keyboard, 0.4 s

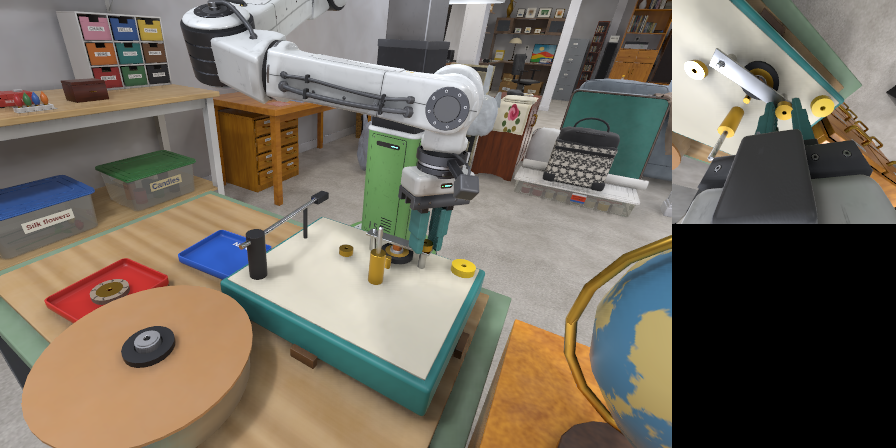R 155 290 487, 0 100 0, 96 0 30, 23. Base. Camera 1208, 2 47 88, 100 -4 0

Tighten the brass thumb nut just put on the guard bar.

> e47 x23
